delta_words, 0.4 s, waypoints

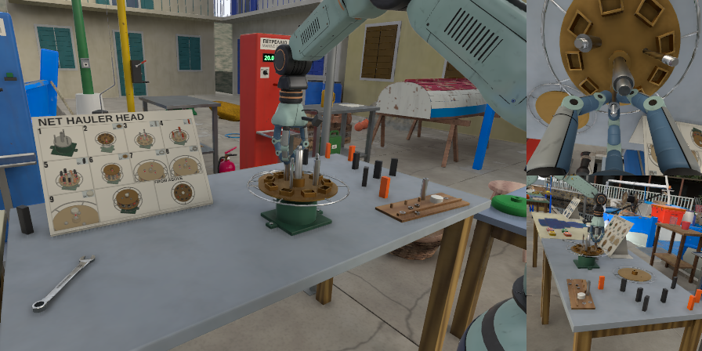R 72 239 883, 0 100 2, -97 0 -24, 10, tips 0 -13 146, 11 6 146, -12 7 146. Base. Camera 403, 1 31 95, 100 -2 0

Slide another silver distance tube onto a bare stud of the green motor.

R right 0 open 12t500493500i506504500m494503501
